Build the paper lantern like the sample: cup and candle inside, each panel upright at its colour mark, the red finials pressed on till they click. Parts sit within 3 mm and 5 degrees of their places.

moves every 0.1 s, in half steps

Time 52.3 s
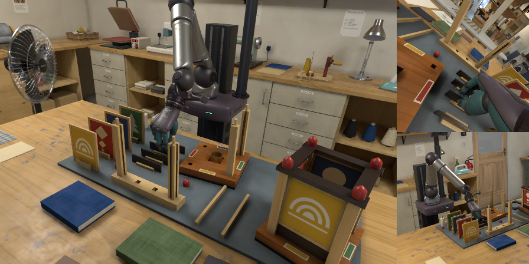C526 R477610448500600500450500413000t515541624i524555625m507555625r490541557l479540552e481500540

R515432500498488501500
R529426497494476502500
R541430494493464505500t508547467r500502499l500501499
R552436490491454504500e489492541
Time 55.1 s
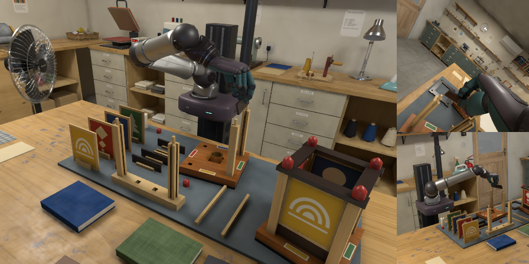C526 R533559434533593483586463465000t515541624i524555625m507555625r490543556l478541551e445546520

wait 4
Rt508546468
hold
hold
R497498503499500492500
R493500505496498484500
R493512503496500484500
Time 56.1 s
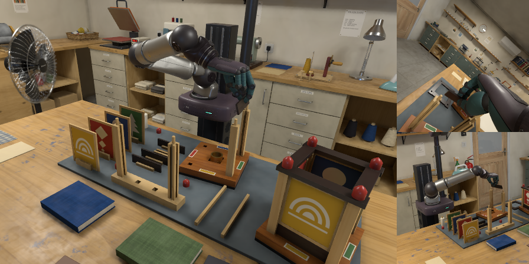C526 R533559434535592483585461465000t515541624i524555625m507555625r490543556l478541551e444548520

R496522502
R500526500
R500526500
R497520503498496501500
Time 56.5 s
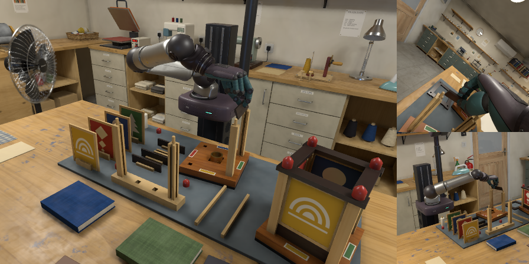C526 R533562434540590481583456466000t515541624i524555625m507555625r490543556l478541551e442553521

R495514504496494502500
R493508505494490502500
R493506505494490502500e499524492
R497504508
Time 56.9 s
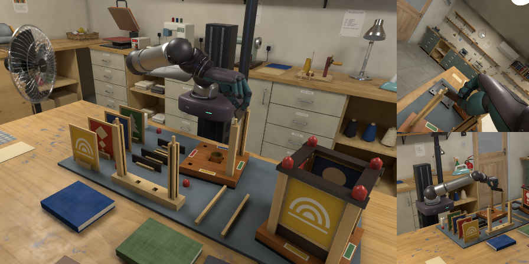C526 R532565434540590481585456471000t515541624i524555625m507555625r490543556l478541551e441555520

R500502511500496500500
R501502508504502498500
R500502504507506497500i493472484m497474482
R497502503509510496500
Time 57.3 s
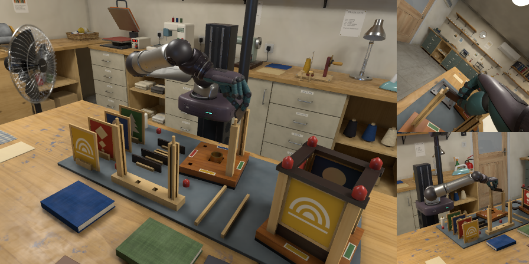C526 R532565435541590482585456470000t515541624i524555625m507555625r490543556l478541551e441556520

R497500503510510498500
R502498499511508511500
R507496497512504525500
R513496495514500535500
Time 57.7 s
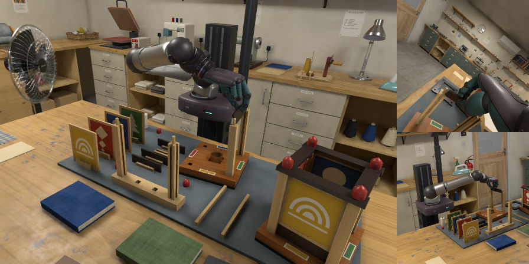C526 R532566435538591485584459464000t515541624i524554625m507555625r490543556l478541551e442551520

R515498494517498541500
R515500494517500541500
R515502494516500539500
R510500498511500528500
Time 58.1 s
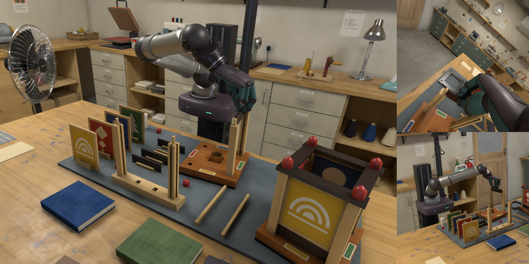C526 R533566433517598494591482462000t515541624i524554625m507555625r490543556l478541551e453539515

hold
R501498502
hold
hold
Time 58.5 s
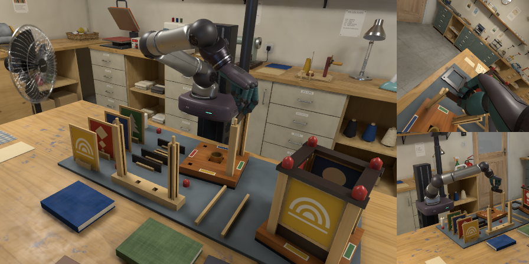C526 R534566433508600498592492462000t515541624i524554625m507555625r490543556l478541551e456536514

hold
hold
R500516504
R500536504e490520496
R499564503e483530496
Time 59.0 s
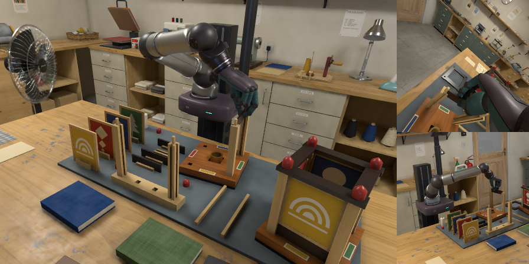C526 R534570433508600498592492461000t515541624i524554625m507555625r490543556l478541551e456537514

R499582503e479538496
R499600503e478544494
R500610504e478548494
R500612504e480548493
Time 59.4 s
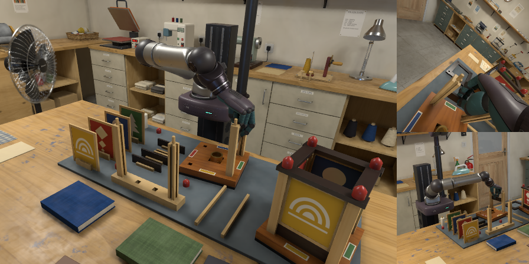C526 R534587433508600498592492462000t515541624i524554625m507555625r490543556l478541551e452544513

R500604504e484546492
R500588504e488540492
R499570503e491534493
R499552503e494524496
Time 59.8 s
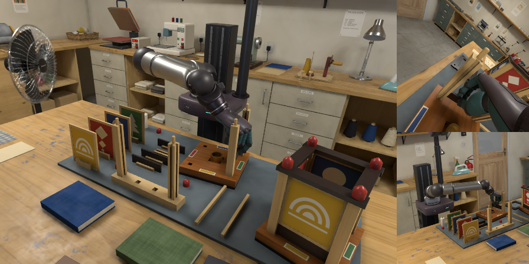C526 R534601433508600498592492462000t515541624i524554625m507555625r490543556l478541551e450551512

R499536503e498518494
R499520503e498512496
Re499506498
Rt508545469
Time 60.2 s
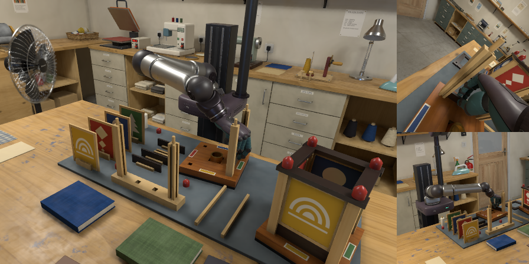C526 R534605433508600498592492462000t515541624i524554625m507555625r490543556l478541551e449553512

hold
hold
Rt503526488i496485493m498486492
R499498503t500501500i500499500m500499500
Rt500498500i501502500m502502500
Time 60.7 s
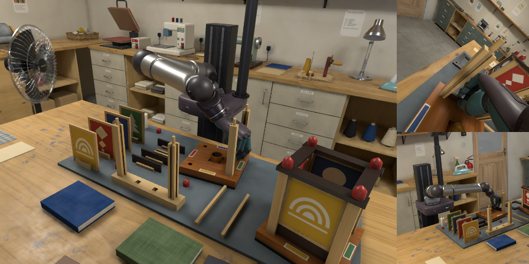C526 R534605433508600498592492462002t515539625i523556626m504556626r490543556l478541551e449553512

R499496503t501497499i501504500m504504500
Rt500490499i500510499m501510499r500499502l500499501
R502492504t500488499i500511499m501510499r500497503l501498505
R501484502t500492500i500505500m500505500r500499505
